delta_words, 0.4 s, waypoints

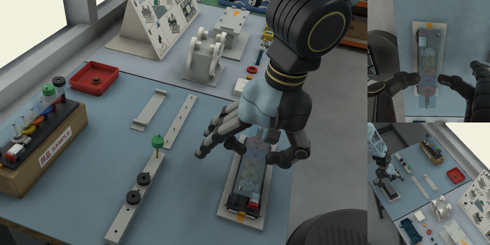R 174 441 413, -2 100 1, -95 -2 32, 35, tips 0 -30 158, 30 100 174, 0 29 160, -30 100 173. Camera 502, 5 66 75, 100 -8 0

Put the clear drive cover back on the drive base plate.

R right 0 close 4t500501500i500501500m500499500r500500500
